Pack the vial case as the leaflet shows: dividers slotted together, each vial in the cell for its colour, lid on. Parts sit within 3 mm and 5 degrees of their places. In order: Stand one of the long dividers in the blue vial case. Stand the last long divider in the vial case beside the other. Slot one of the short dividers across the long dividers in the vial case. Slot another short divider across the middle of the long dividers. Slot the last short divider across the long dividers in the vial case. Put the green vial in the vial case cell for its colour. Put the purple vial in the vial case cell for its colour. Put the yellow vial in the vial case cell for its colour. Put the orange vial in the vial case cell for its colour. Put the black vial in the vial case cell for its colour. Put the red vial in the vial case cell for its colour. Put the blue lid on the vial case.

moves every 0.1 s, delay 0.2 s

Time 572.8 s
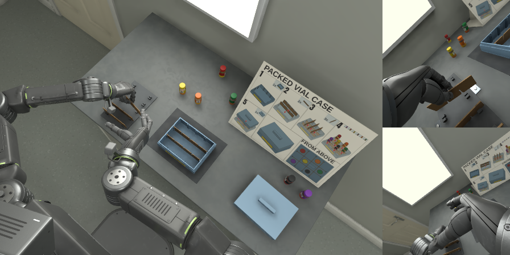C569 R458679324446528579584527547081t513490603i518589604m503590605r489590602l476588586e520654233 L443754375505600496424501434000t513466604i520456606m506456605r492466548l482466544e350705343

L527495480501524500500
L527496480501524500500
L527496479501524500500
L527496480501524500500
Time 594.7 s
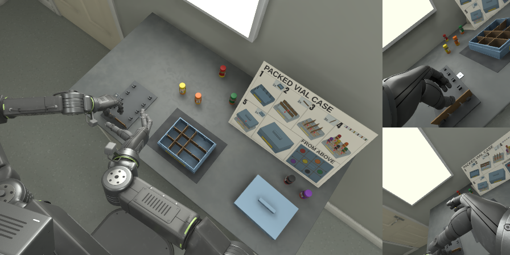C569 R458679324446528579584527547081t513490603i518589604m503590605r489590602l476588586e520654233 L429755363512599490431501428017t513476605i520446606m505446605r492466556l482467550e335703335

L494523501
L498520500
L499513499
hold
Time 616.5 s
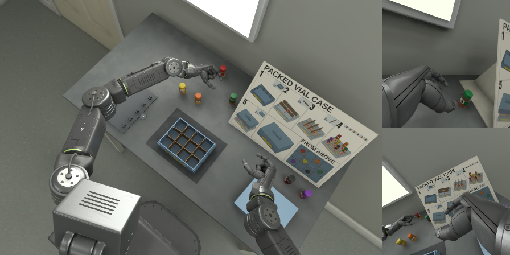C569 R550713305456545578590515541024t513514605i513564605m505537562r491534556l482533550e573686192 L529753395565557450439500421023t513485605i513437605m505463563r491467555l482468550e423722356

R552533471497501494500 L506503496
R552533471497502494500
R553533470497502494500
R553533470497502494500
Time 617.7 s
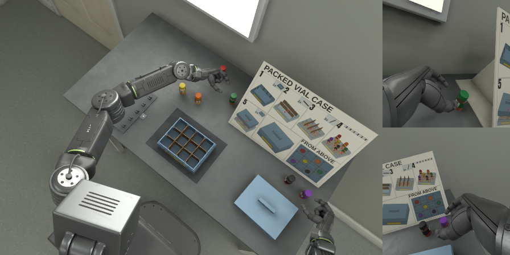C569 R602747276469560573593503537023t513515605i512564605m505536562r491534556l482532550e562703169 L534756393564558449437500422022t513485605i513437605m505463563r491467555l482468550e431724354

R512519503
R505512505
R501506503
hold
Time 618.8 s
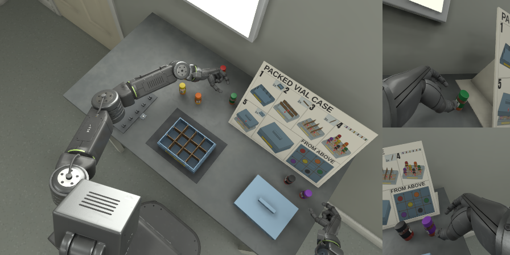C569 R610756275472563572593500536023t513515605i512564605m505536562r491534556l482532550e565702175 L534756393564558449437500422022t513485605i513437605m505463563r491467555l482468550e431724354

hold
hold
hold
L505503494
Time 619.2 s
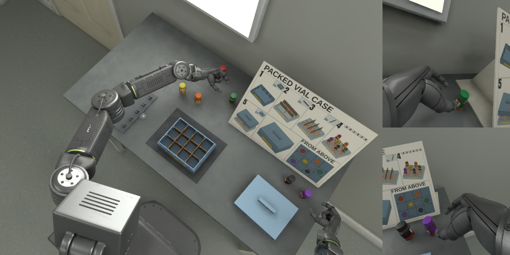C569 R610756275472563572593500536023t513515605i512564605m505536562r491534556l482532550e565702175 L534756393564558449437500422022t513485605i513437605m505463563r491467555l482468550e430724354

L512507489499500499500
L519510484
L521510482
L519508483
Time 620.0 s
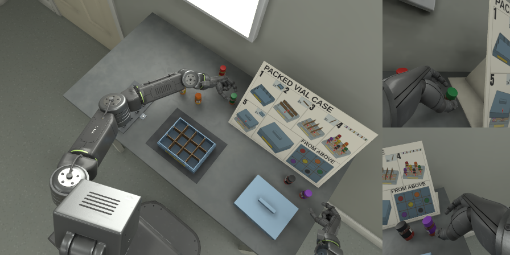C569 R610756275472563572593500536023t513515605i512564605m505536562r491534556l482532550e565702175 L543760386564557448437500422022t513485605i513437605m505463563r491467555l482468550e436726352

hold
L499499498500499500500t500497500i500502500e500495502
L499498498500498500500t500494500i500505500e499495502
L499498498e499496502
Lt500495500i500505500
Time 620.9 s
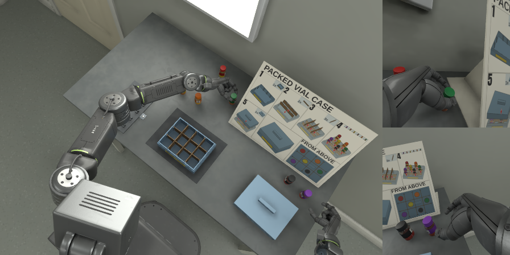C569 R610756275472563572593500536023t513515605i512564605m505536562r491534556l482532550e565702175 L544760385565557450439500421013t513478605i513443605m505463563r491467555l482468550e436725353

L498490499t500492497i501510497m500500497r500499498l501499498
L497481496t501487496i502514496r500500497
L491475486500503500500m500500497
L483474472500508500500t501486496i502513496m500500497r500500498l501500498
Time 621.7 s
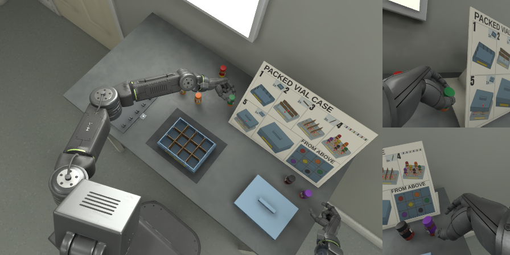C569 R610756275472563572593500536023t513515605i512564605m505536562r491534556l482532550e565702175 L540752378562557446434500425010t513476604i513444605m505463558r491466552l482467547e428720356

L465487440499517500500e465497499
L465488440499518500500e468497498
L466488441499518500500m500499498r500499498l500499498
L467488442500517500500
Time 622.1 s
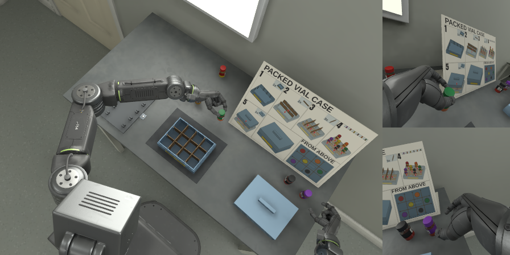C569 R610756275472563572593500536023t513515605i512564605m505536562r491534556l482532550e565702175 L528748359551558436422500437010t513476604i513444605m505463555r492467550l482467545e414717357

L468489445500516500500
L471491450500514500500
L475495457499512500500r500499499l500499499
L480501465499509500500
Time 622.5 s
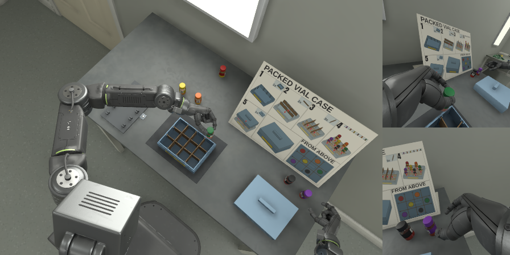C569 R610756275472563572593500536023t513515605i512564605m505536562r491534556l482532550e565702175 L517744340539558428412500453010t513476604i513444605m505462553r492466548l482466543e405716356

L486508477
L492512487e497504498
L496511495e500503499
L498506498500501500500e501501500
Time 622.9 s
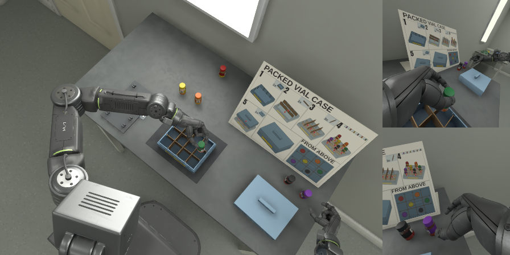C569 R610756275472563572593500536023t513515605i512564605m505536562r491534556l482532550e565702175 L510744328531557424407500462010t513476604i513444605m505462553r492465547l481465542e400716355

hold
hold
hold
R496502507 L499507500
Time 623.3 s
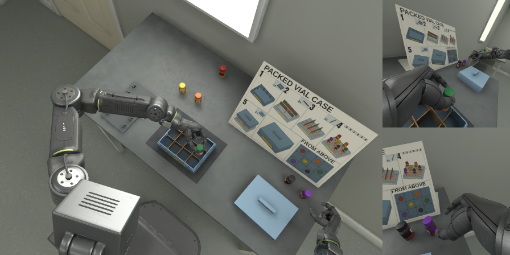C569 R610756275472563572593500536023t513515605i512564605m505536562r491534556l482532550e565702175 L509747326530557424407500464010t513476604i513444605m505462553r492465547l481465542e399717355

R493506516500500499500 L499515500
R490509524 L499521500
R488509527e511506520 L500523500500500499500e502513497
R489507525 L499522500e503510497
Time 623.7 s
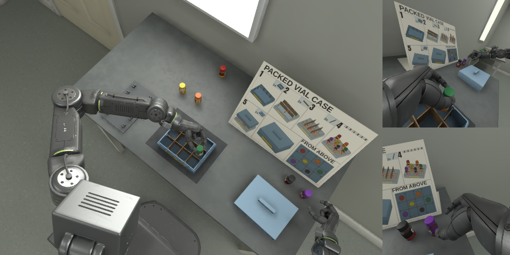C569 R609757278471563572593500537023t513515605i512564605m505536562r491534556l482532550e566701176 L509750326530557423407500464010t513476604i513444605m505462553r492465547l481465542e400718355

R490504520 L499519499
R493503512501500500500 L498517499
L499512499
L499506500
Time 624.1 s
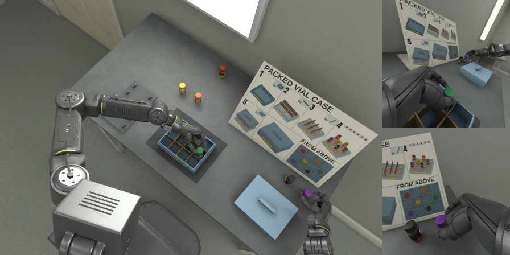C569 R606760286472563572593500536023t513515605i512564605m505536562r491534556l482532550e569703182 L509757327530557423407500464010t513476604i513444605m505462553r492465547l481465542e400722354

L499503500
hold
hold
R499500500500501500500t500503500i500498500 L499500499500499500500t500490497i501510497r500499500
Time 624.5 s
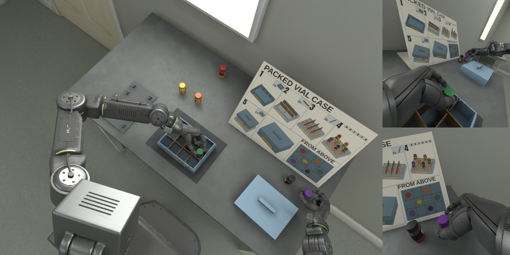C569 R606760287472563573593500536023t513515605i512564605m505536562r491534556l482532550e570704183 L509759327530557423407500464010t514476604i513444605m505462553r492465547l481465542e400723353

R499500501500502500500t500505500i500496500 L499500499500498500500t500497499i500503499
Rt500505500i500496500 Lt500501500i500499500r500501500
R499499500t500505500i500496500 L498500500500498500500t500501500i500499500r500501500
Rt500505500i500496500 Lt500502500i500498500
Rt500505500i500496500 L499498500t500502500i500498500
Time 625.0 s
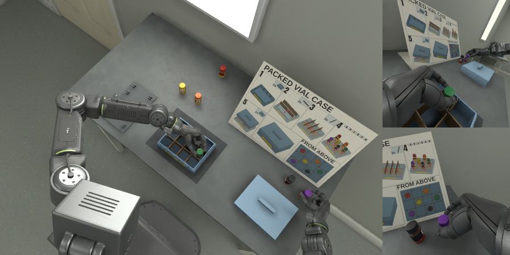C569 R606761287473563573594500535018t513518605i513561605m505536562r491534556l482532550e570704183 L509759327531557424407500462012t514477604i513443605m505462553r492464547l481465542e400723353

Rt500505500i500496500 L498491502500501500500t500506500i500494500m500500501r500500501l500500501
R499497500t500502500i500496500 L496484507500502500500t499506500i500495500m500501505r500501503l501502502
R498490500t500504498i501496499r500500499 L491480518501499500500m500502506l500501503
R495481501t500509497i501491498m500500498r500500498l501501498 L485481531501494501500m500501506r500501506l501502505
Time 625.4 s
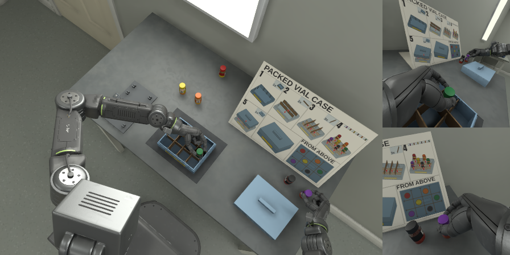C569 R606761287473563573594500535012t513523605i513558605m505536562r491534556l482532550e570704183 L509759327532557424408500462016t514480604i513440605m505462553r492465547l481465543e400722353

R483474505500497500500t501514495i502487496m500500497r500500497 L478486543501488501500m500500505
R468472510500493500500t501513496 L473492552501484501500l500500503
R453474515500489500500m500500497r500500498l501500498 L471496557501482501500r500500502l500500501
R443477518500486500500r500500498 L471499559501481501500l500500501
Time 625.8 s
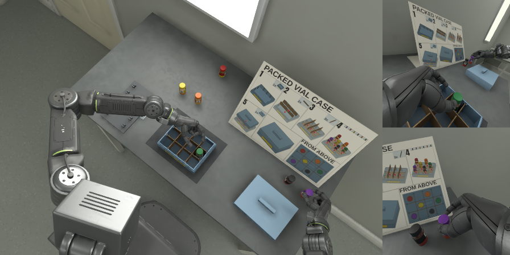C569 R604756287473563573594500535010t513524604i513557605m505536560r492534554l482533549e569703182 L505753336535558426410500457022t513484604i513437605m505464560r492467553l482467547e395719353

R438480520500484500500m500500497r500500498l500500498 L471500559502481501500l500500501
R436482521500484500500r500500498l500500498 L470501559502480501500e480487493
R435483521501484500500 L470500559502480501500l500500501
R435483521501484500500t502512497m500500498r500500498l500500498 L470500559502480502500
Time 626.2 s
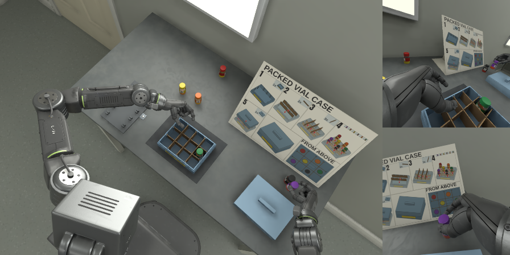C569 R588748293463563568588500548009t513525604i513556605m505536557r492534552l483533547e569701181 L497752355549559436421499439022t513485604i513437605m505463562r492467555l482467549e386716350

R435482521500484500500 L471500559501481502500
R435482521500484500500e511495526 L471500558501481502500
R435482522500484500500m500501498r500501498l500501499 L473500556502481501500
R435483522500484500500 L474501553502482501500
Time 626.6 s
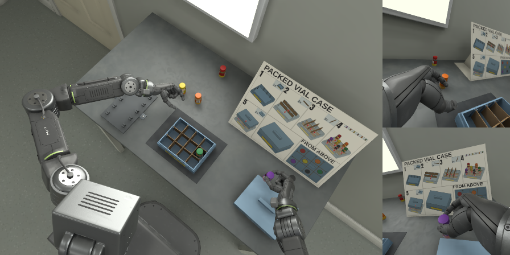C569 R566742300452563561578499563009t513524604i513556605m505537555r492534549l482533545e571701185 L488753376561561449436499423022t513485604i513437605m505463562r492467555l482467550e380712348

R435485522500484500500 L479502547502484501500
R435486522500484500500 L485504539501487501500
R435489523500484501500e509497551 L496507527
R435491524501484501500e506498556 L503509515
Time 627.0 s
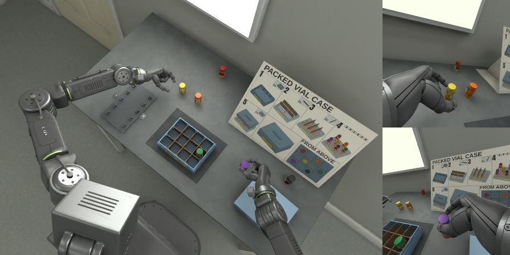C569 R544737308442563551565499576010t513524604i513556605m505537553r492535548l482534544e575700196 L480753395569563463453500412022t513485604i513437605m505463562r492467555l482467550e379711347

R435494525501484501500e503497561 L506507506
R435497526501484500500e498501565
R436501527500484500500
R437505528500484500500
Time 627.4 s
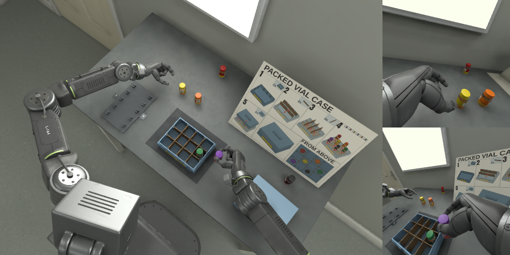C569 R523734316433563539551500586010t513524604i513556605m505537553r492535548l482534543e578699214 L480756402571563468459500409022t513485604i513437605m505463562r492467555l482467550e382713349

R438509529500484500500
R440512530501485500500
R444514529501486500500e476507561
R450516526501487501500
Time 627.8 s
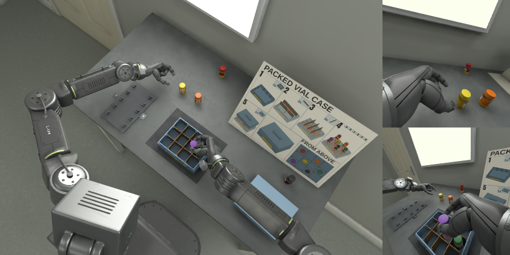C569 R502735326427563526534500594010t513524604i513556605m505537553r492535548l482534543e575701236 L480756402571563469459500409022t513485604i513437605m505463562r492467555l482467550e382713349

R459517521500490500500
R468518516500493500500
R480518510
R490518505
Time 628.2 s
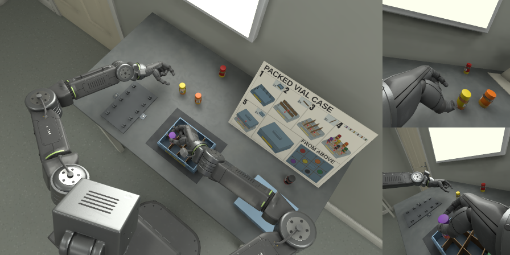C569 R484740335424563515519500598010t513524604i513556605m505537553r492535548l482534543e568703254 L480756402571563468459500409022t513485604i513437605m505463562r492467555l482467550e382713349

R497512501
hold
hold
R500500498
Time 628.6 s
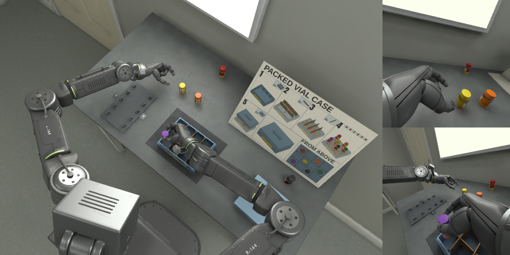C569 R479746338424563512515500599010t513524604i513556605m505537553r492535548l482534543e564708259 L480756402571563468459500409022t513485604i513437605m505463562r492467555l482467550e382713349

hold
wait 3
R502500498 L501499498
hold
hold
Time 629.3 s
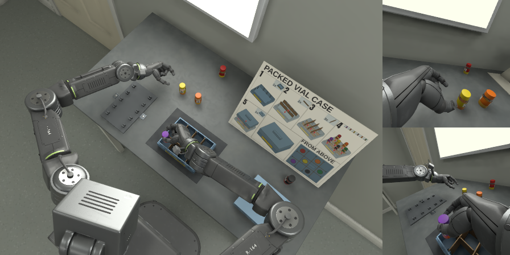C569 R479747338424563512516500599010t513524604i513556605m505537553r492535548l482534543e564708259 L480756402571563468459500409022t513485604i513437605m505463562r492467555l482467550e382713349

hold
R500499498
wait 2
R499507497502499500500 L508502495e506497503
R499514496 L516506491500499500500e510498505
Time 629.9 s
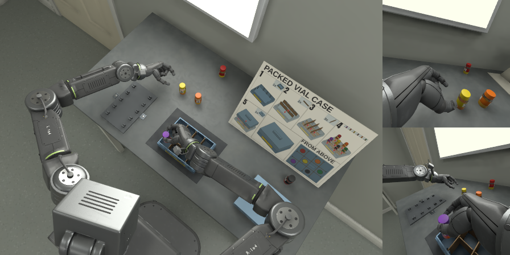C569 R479747338424563512516500599010t513524604i513556605m505537553r492535548l482534543e564708259 L480756402571563468459500409022t513485604i513437605m505463562r492467555l482467550e382713349

R499521496502499500500 L524508488
R500523497 L527509486
R499522498501500500500 L525507488
R499519499 L520505490
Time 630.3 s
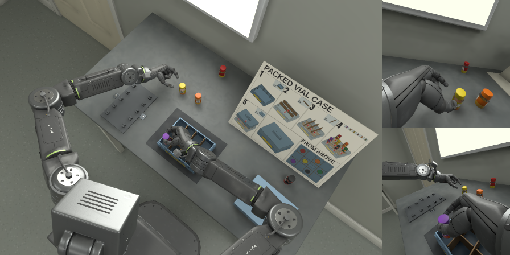C569 R479752337423563513515498599010t513524604i513556605m505537553r492535548l482534543e564712258 L486758400571563469460500408022t513485604i513437605m505463562r492467555l482467550e385713350

R499515499 L512502493
R500511498 L506501495501500500500
R500507498 L502499497
hold
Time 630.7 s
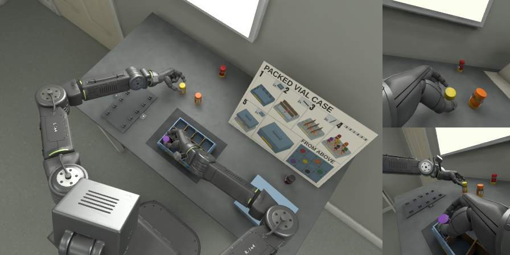C569 R479758337423563513515497599010t513524604i513556605m505537553r492535548l482534543e563718257 L492760397571563469460500408022t513485604i513437605m505463562r492467555l482467550e389713352

hold
hold
R501500499500501500500t500506499i500494499 L500499498500499500500t500495500i500504500
R501499499500502500500t499500500i500499500 L500499498500498500500
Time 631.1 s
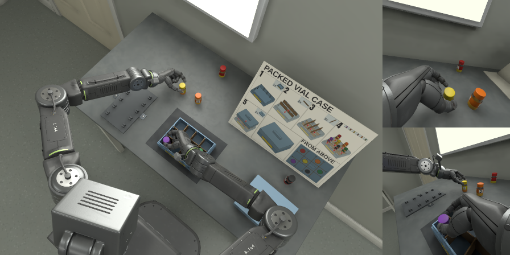C569 R479759337423563513515497599010t514525604i513556605m505537553r492535548l482534543e563720257 L492760397571563469460501408022t513485604i513437605m505463562r492467555l482467550e389713352

R500499498500503500500t500499500i500501500 Li500504500
R500500498t500499500i500502500 Lt500496500i500504500
Rt500498500i500502500 Li500504500
R500498499t500497500i500503500 Lt500497500i500504500
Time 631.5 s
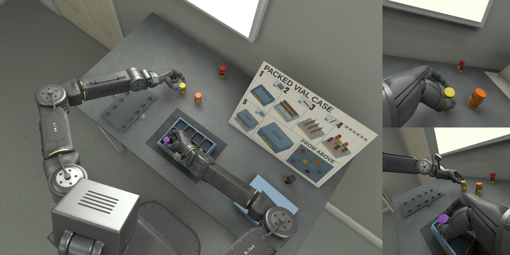C569 R479759337424563515517497599012t514523605i513558605m505537553r492535548l482534543e563721257 L492760397572563470462500408015t513480604i513441605m505463562r492467555l482467550e389712352

R503491498500499500500t499493500i500505500m500499503r500500502l500499502 Lt500496500i500504500
R509483497500498500500i500504500m500499506r500499503l501498503 L500498498t500499500i500501500
R521479492500500500500m500499507l500499504 L500490497t500494498i501506498m500500499r500500499l501500499
R534480486500503499500m500500505r500500505 L501482494t500489497i501511497m500500497r500500498l501500498
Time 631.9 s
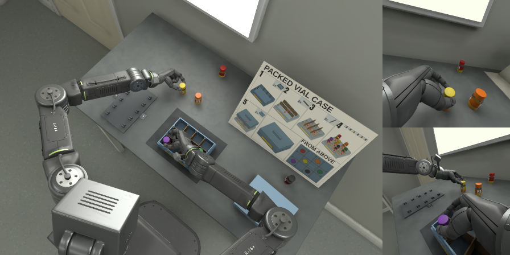C569 R480758337424563515517497599019t513518605i513562605m505537554r492534549l482534544e563721256 L492760397572563471462500408012t513478605i513443606m505463562r492467555l482467550e389712352

R548486480499507498500t500499500m500500504r500500504l500500502e524477464 L501475481t501487496i502513496r500500497
R557492476499510498500e525481454 L502473465500501500500m500500497l501500498
R561497473498511498500r500500502l501500501 L502475450500507500500m500500497r500500498l500500498
R563499472498512498500l501500501 L503479440500514500500r500500498l500500498
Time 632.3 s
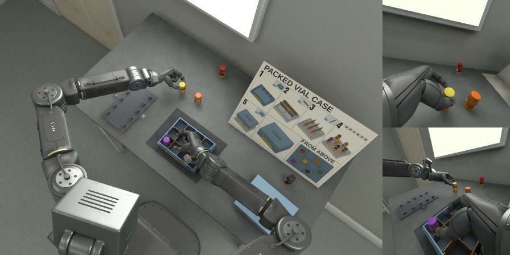C569 R491752333425564518521498598022t513516605i513564605m505536561r492534554l482533548e569713250 L492755394572563471462500408010t513477604i513445605m506463559r492467553l482467548e387710352

R563500472498512498500l500500502 L503482434500520500500m500500497r500500498l500500498
R563500472498512498500 L504484432500523500500e491490496
R563500472498512497500l500500501 L504485431500524500500m500500498r500500498l500499498
R563500472498512497500 L504486432499524500500m500500498
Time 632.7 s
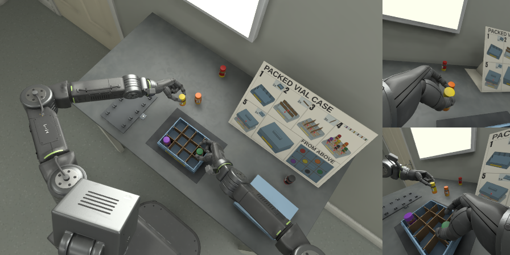C569 R512752324430566526534499594022t513515605i513564605m505536562r492534555l482533550e576708232 L492748375566564461449501414010t513476604i514445605m506463556r492467551l482467546e381707349

R563500473498512497500 L503487435499523500500
R563500473498513498500e500481455 L503489441499521499500t502488497m500499498r500499499l500499499
R563500473498513498500 L502494449500517499500
R563500473498513498500 L502500458500512500500
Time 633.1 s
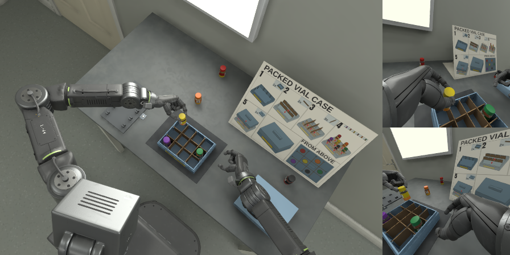C569 R533752315436569534547500588022t513515605i513564605m505536562r492534555l482533550e578703214 L493744353554564445428500430010t513476604i514445605m506463554r492467549l482466544e379705348

R563500473498512497500 L501507472500507500500
R563500473498512497500 L501512485499504500500r499499499l500500499
R563500473497512497500 L500510494
R562500474497512497500 L500506498
